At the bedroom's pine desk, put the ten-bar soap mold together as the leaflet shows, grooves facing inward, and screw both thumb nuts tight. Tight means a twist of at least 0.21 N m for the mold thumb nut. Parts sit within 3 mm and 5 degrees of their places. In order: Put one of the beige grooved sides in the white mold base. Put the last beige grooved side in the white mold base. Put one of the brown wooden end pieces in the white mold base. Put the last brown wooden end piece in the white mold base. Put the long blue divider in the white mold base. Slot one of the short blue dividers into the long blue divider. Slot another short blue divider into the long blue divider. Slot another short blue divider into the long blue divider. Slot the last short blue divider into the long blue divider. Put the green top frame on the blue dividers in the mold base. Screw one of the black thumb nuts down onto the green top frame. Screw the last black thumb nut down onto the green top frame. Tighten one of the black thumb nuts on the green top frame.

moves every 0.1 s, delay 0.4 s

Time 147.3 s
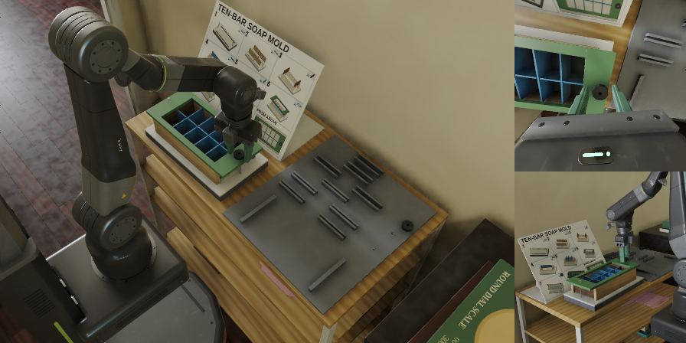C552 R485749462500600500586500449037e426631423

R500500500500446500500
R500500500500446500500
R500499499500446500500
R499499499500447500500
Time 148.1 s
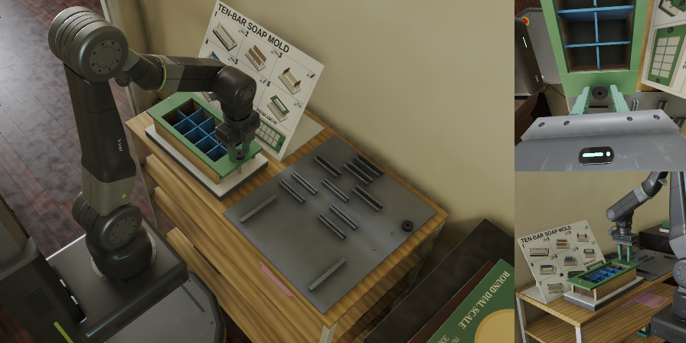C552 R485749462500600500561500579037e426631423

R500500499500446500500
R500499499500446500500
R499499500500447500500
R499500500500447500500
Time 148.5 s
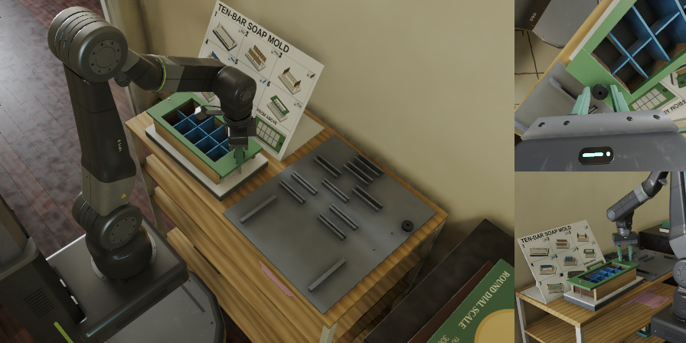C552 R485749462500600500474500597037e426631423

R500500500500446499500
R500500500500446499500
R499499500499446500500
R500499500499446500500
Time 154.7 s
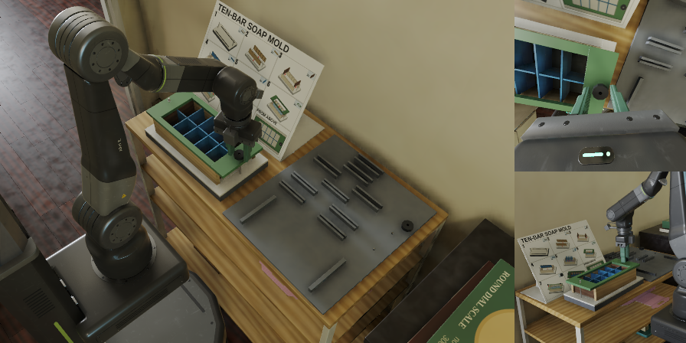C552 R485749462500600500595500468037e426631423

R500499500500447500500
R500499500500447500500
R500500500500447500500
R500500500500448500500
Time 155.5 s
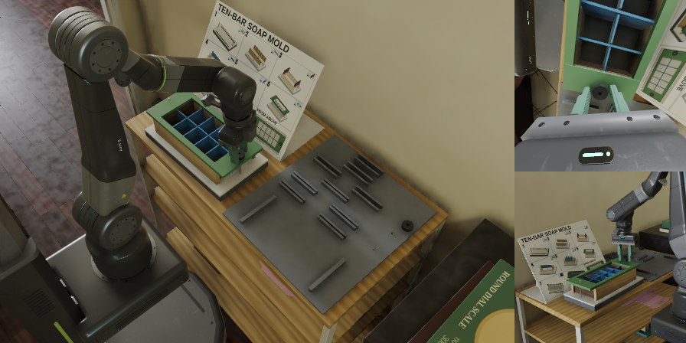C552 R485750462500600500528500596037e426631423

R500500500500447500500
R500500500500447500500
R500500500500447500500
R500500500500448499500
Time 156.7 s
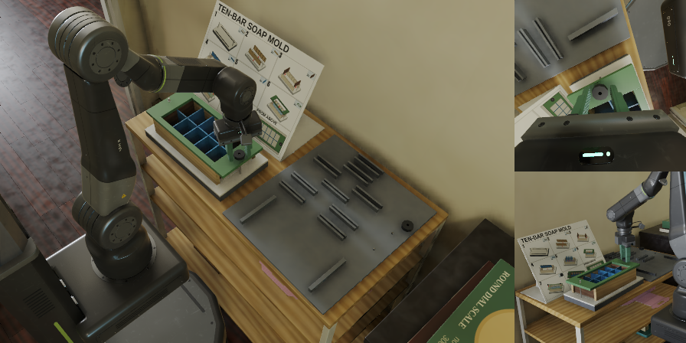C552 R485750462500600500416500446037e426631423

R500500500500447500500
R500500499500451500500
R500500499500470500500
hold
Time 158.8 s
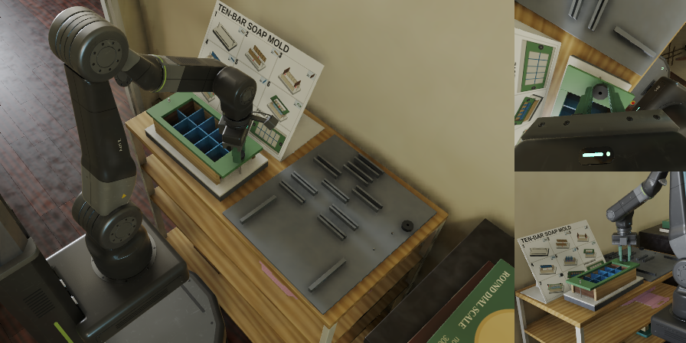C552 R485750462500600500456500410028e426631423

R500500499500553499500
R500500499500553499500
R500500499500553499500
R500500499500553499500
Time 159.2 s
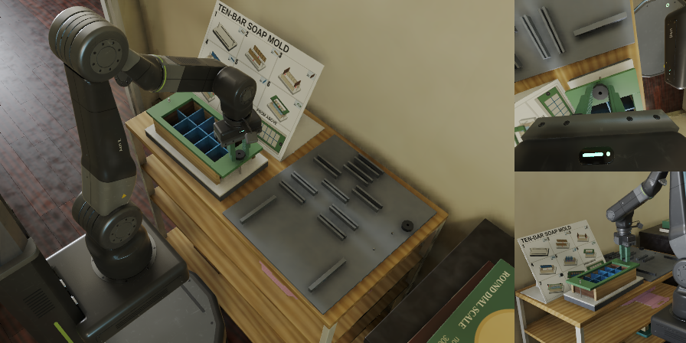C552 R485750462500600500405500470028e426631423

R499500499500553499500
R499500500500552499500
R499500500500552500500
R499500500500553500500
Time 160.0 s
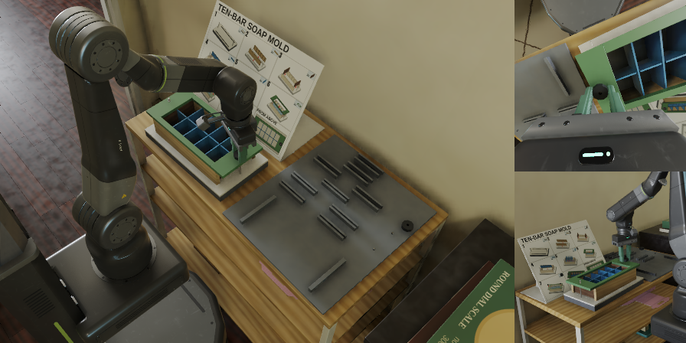C552 R485750462500600500474500597028e426631423

R499500500500553500500
R499500500500553500500
R499500500500553500500
R499500500500553500500
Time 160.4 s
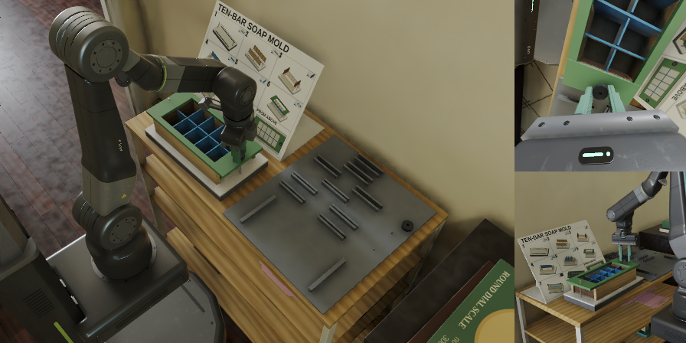C552 R485750462500600500552500586028e426631423

R499500500500553500500
R499500500500553500500
R500500500500549500500
R500500500500530500500
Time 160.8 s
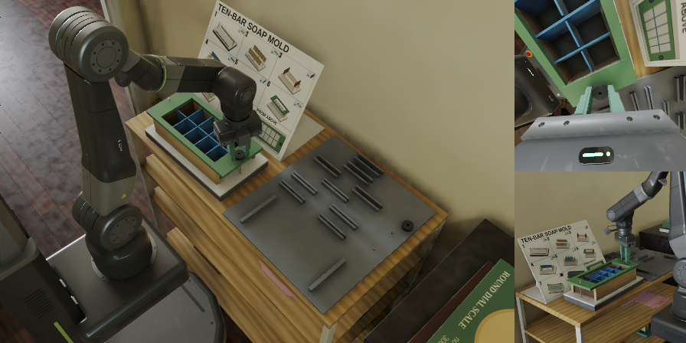C552 R485750462500600500598500522028e426631423

R500500500500511500500
hold
hold
R500500500500500500515
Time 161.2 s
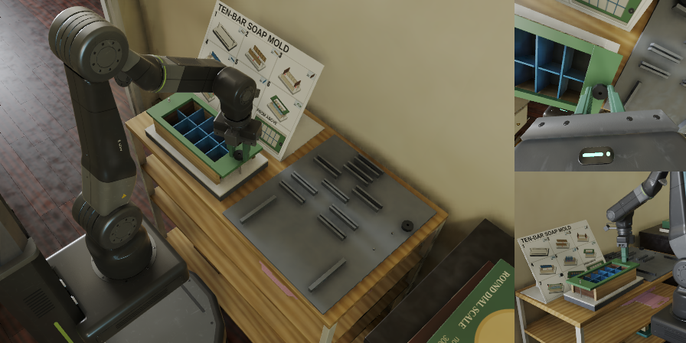C552 R485750462500600500587500450028e426631423

R500500500500500500509
hold
hold
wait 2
R499500500500496500500
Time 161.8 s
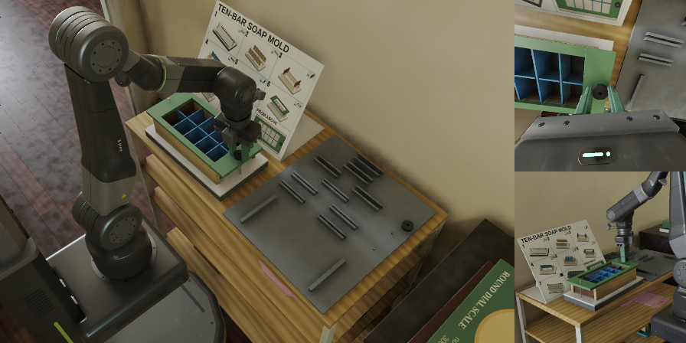C552 R485750462500600500584500446028e426631423

R499500500500477500500
R500500500500458500500
R500500499500449500500
R500499499500447500500
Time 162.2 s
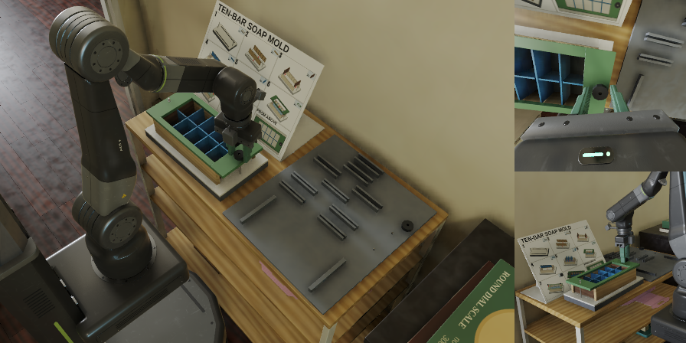C552 R485750462500600500585500447037e427631423

R500499500500447500500
R500500500500447500500
R499500500500447500500
R499500500500447500500
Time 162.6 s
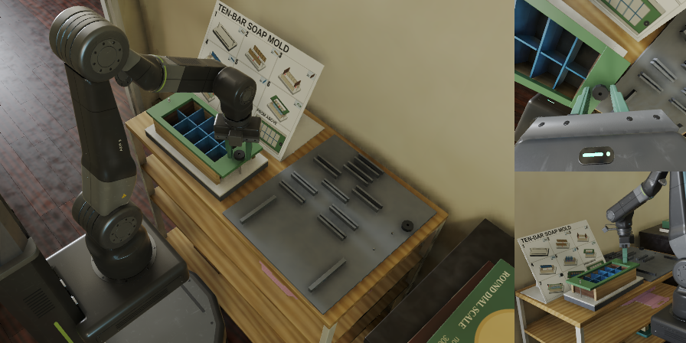C552 R485750462500600500600500507037e426631423

R500499500500447500500
R500500499500448500500
R500500499500448500500
R499500500499447500500
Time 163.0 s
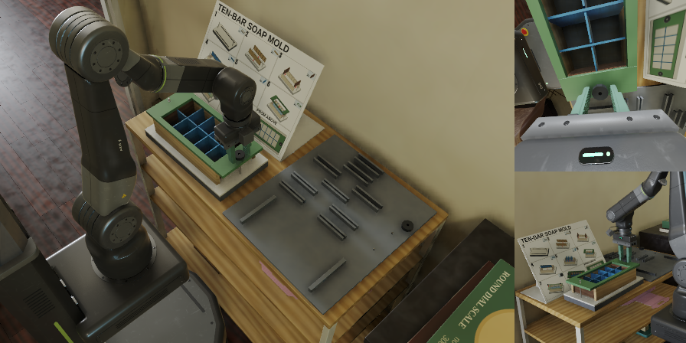C552 R485750462500600500563500577037e426631423

R499499500499447500500
R500499500500447500500
R500500499500447500500
R500500500500447500500
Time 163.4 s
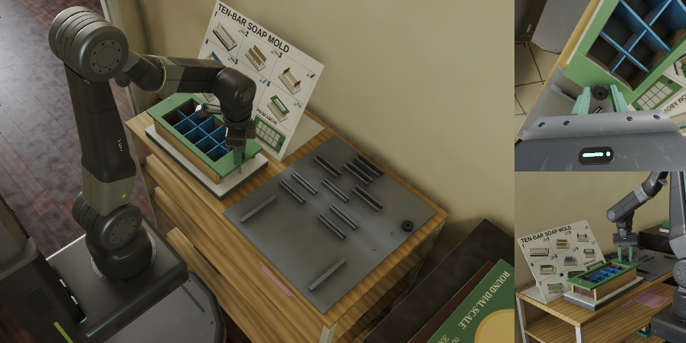C552 R485750462500600500488500599037e426631423

R500500500500447500500
R500499500500447500500
R499499500500447500500
R499500500500448500500
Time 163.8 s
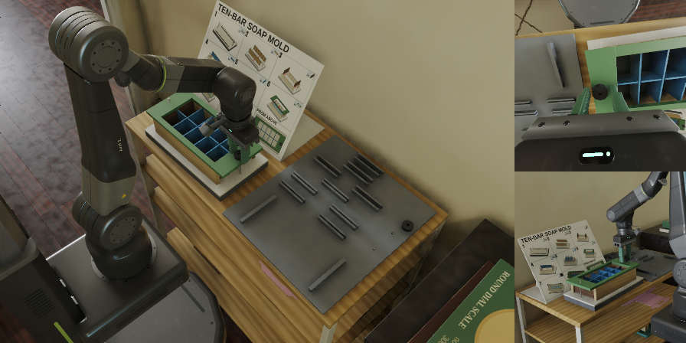C552 R485750462500600500420500560037e426631423

R500500499500448500500
R500500499500447500500
R500500500500447499500
R499500500500447499500
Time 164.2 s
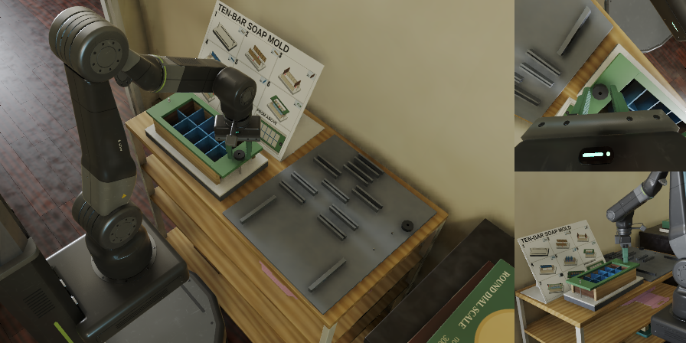C552 R485750462500600500401500483037e426631423

R499499500500447500500
R500499500500447500500
R500500499500447500500
R500500499500451500500
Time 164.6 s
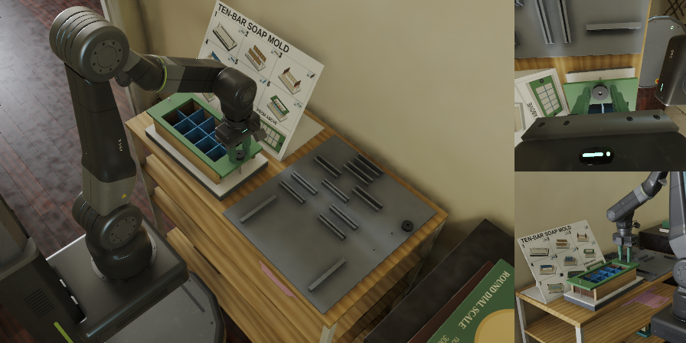C552 R485750462500600500444500417037e426631423

R500499500500470500500
R500499500500490500500
hold
R499500500500500500463
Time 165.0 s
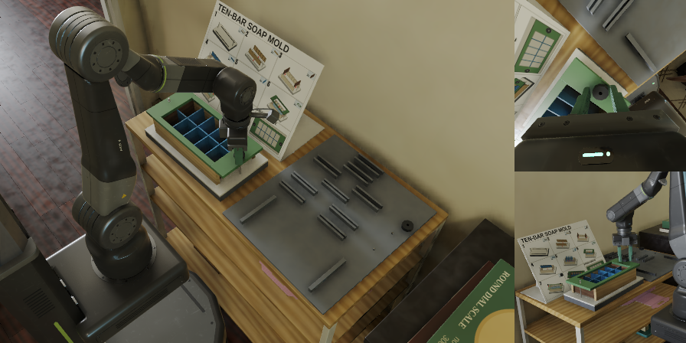C552 R485750462500600500520500402037e427631423

hold
hold
R500500499
hold
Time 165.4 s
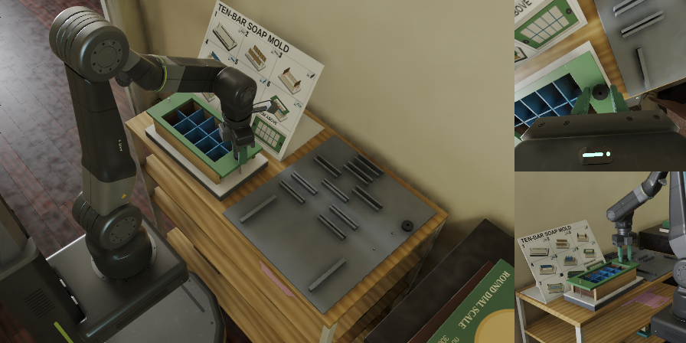C552 R485750462500600500537500407037e427631423

hold
R500500500500504500500
R500500500500523500500
R500500500500542500500
R500500500500551500500
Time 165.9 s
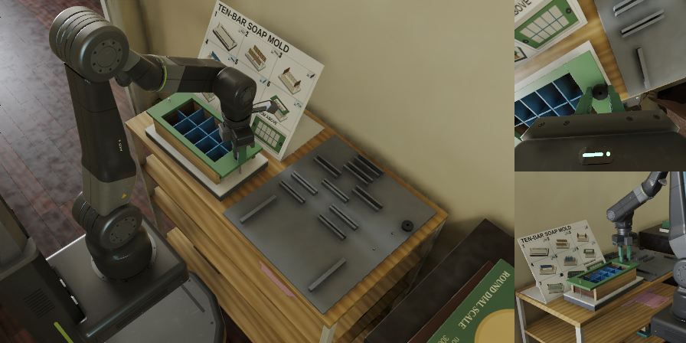C552 R485750462500600500537500407028e427631423

R500500500500553500500
R500500500500553499500
R500500500500553500500
R500500500500553500500
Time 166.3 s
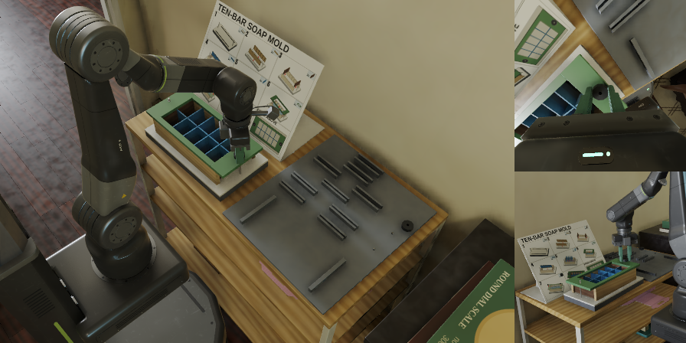C552 R485750462500600500495500400028e427631423

R500500500500553500500
R500500499500553500500
R500500499500553500500
R500500499500553500500
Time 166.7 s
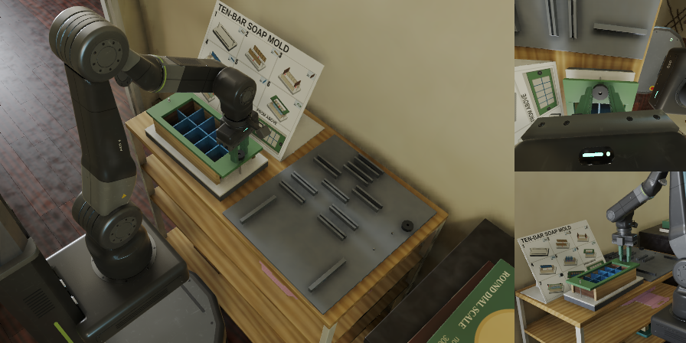C552 R485750462500600500424500435028e427631423

R500500499500552500500
R500500499500552500500
R499500500500553499500
R499500500500553499500
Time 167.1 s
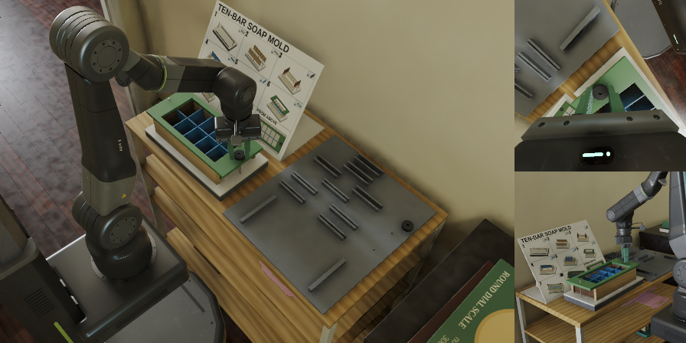C552 R485750462500600500401500510028e427631423

R499500499500553500500
R499500499500553500500
R499500499500553500500
R499500500500553500500
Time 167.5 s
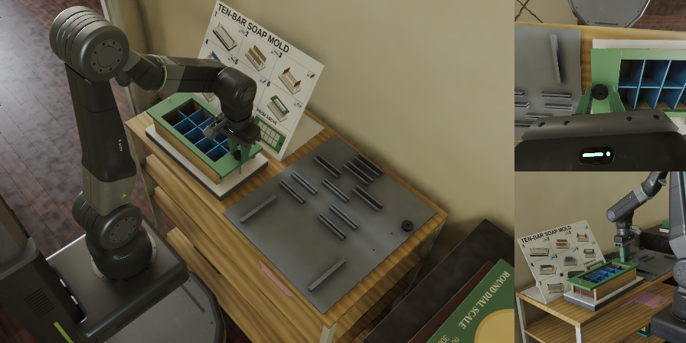C552 R485750462500600500438500579028e427631423

R499500500500553500500
R499500500500553500500
R499500500500553500500
R499500500500553500500
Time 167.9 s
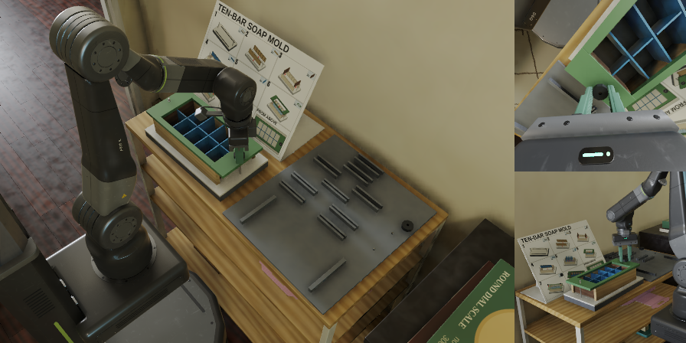C552 R485750462500600500514500599028e427631423

R499500500500553500500
R499500500500553500500
R499500500500553500500
R500500500500553500500
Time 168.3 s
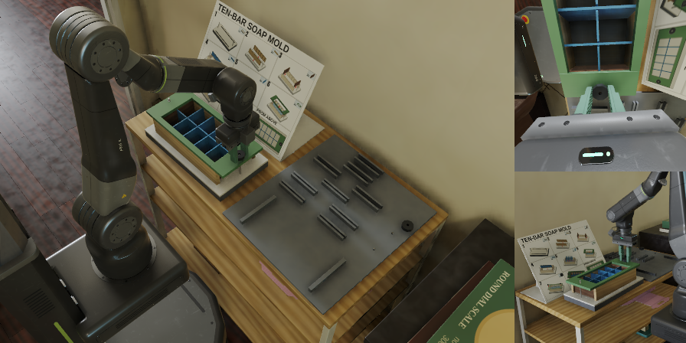C552 R485750462500600500581500558028e427631423

R500500500500549500500
R500500500500530500500
R500500500500511500500
hold
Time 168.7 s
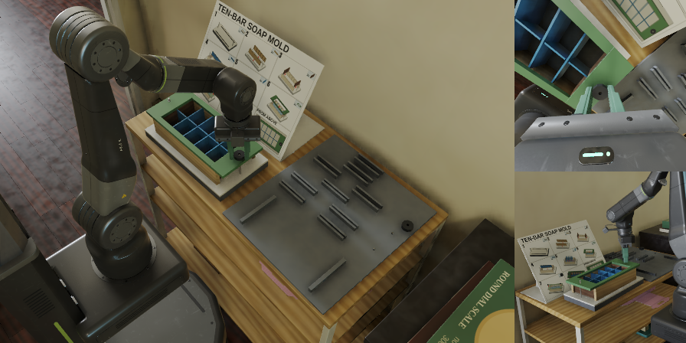C552 R485750462500600500598500481028e427631423

hold
R500500500500499500515
R500500500500499500512
hold
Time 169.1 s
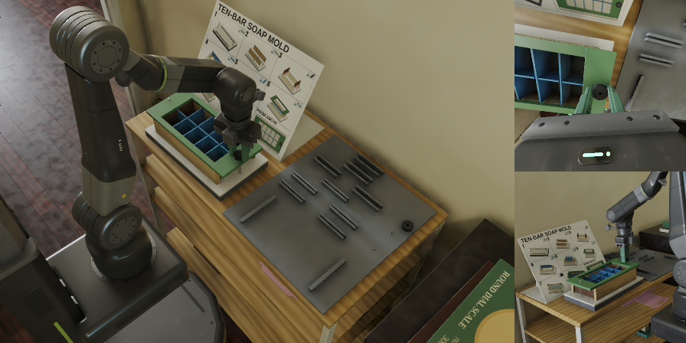C552 R485750462500600500584500446028e427631423

hold
hold
hold
hold
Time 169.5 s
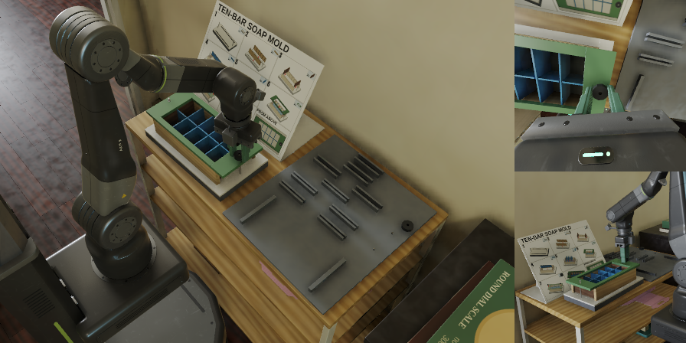C552 R485750462500600500585500447036e427631423

hold
R499500500500479500500
R499500500500457500500
R500500499500450500500
R500499499500449500500
R500499500500449500500
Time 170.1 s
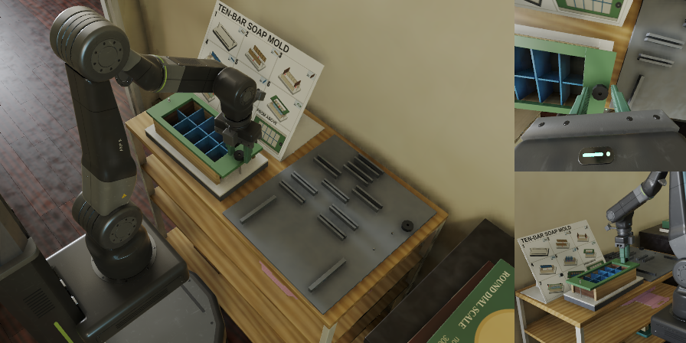C552 R485750462500600500591500458040e427631423

R499500500500449500500
R499500500500449500500
R500500500500449500500
R500500500500449500500
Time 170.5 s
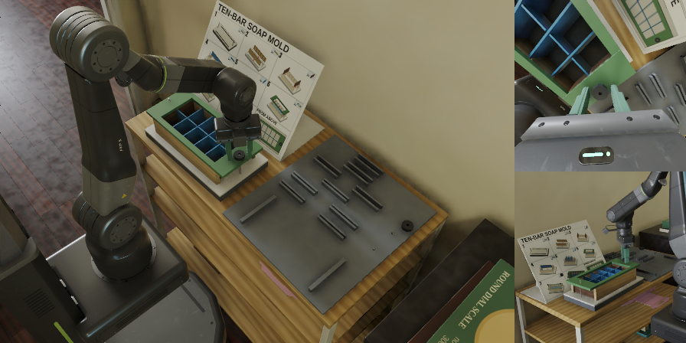C552 R485750462500600500594500534040e427631423

R500499499500449500500
R500499499500450500500
R500500500499450500500
R499500500499449500500
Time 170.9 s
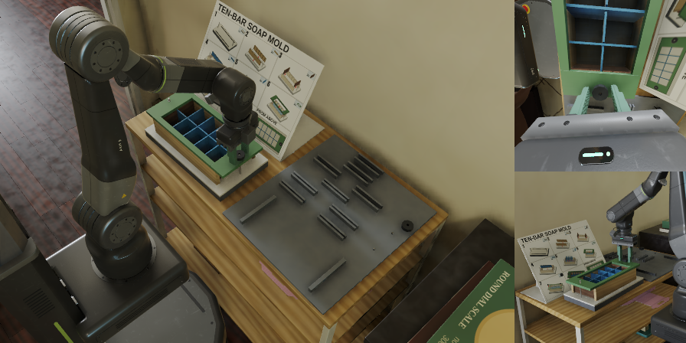C552 R485750462500600500543500590040e427631423

R499500500500449500500
R500499499500449500500
R500499499500449500500
R500500500500449500500
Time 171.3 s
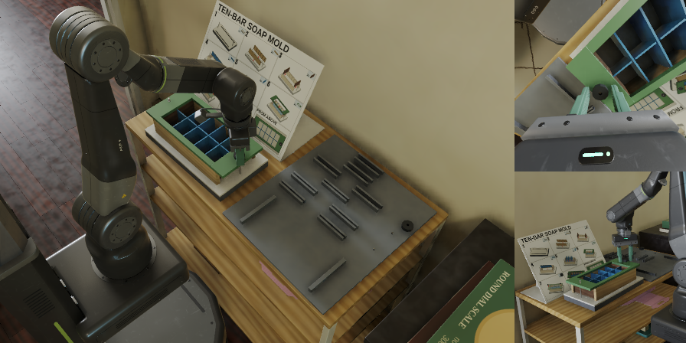C552 R485750462500600500468500595040e427631423

R500499500500453500500
R500490500499470500500
R502482499500489499500
R510481495500495497500
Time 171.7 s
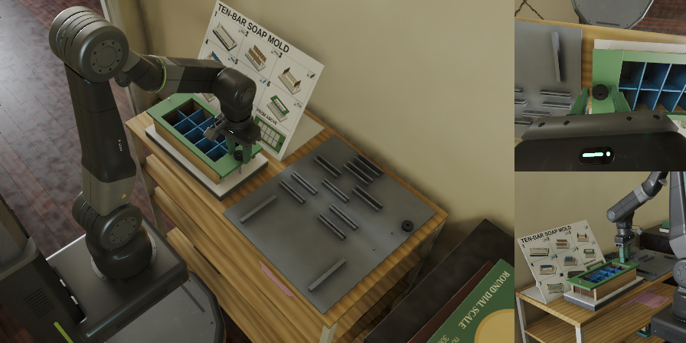C552 R485750462500600500410500545040e427631423

R520484492500492495500
R530488490500489493500
R536490487501486491500
R540492486501485490500
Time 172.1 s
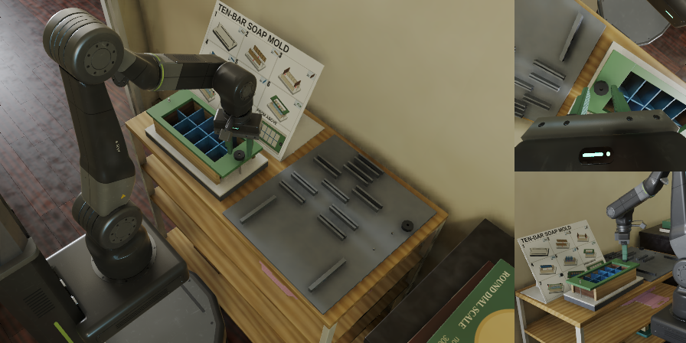C552 R487744461502600500401502517040e424630420

R541494486500484490500
R542497486500483492500
R543499485500483493500
R544501484499483494500
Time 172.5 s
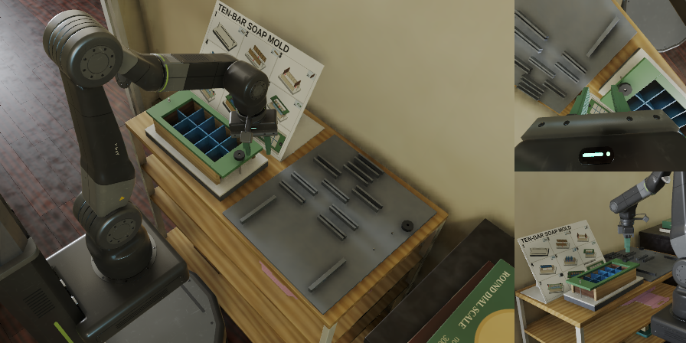C552 R502740456514599503401514497040e426631419

R544503484498482496500
R544505484498482498500
R543507484497482499507
R543508484497481500500
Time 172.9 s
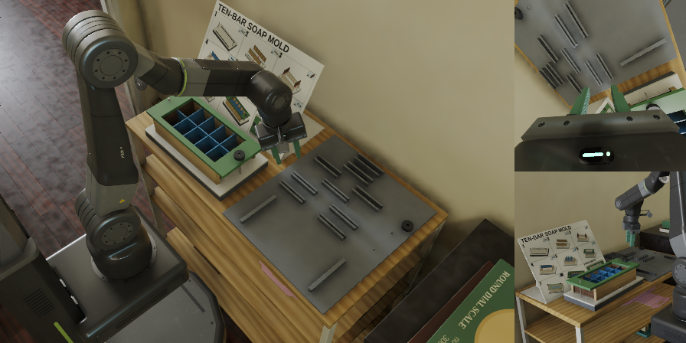C552 R521739450523597508407524471040e434632421

R542509484497481501500
R541509483496482502500
R540510483496483503500
R540511484496483503500
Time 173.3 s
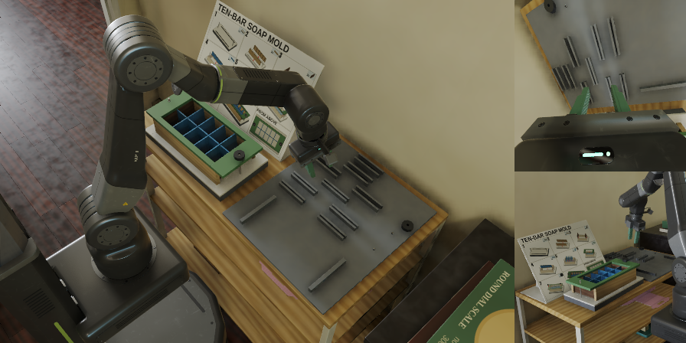C552 R541742443521597510419523446040e451637423

R539511484496482503500
R539511484495482503500
R539512483495483503500
R540512483496483503500
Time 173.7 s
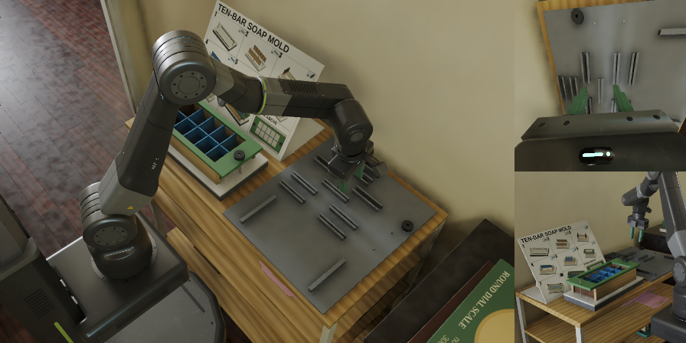C552 R559747435513599510436516425047e469647424

R539513483496483503500
R536515485496484503500
R531517487496486503500
R521517491497490502500
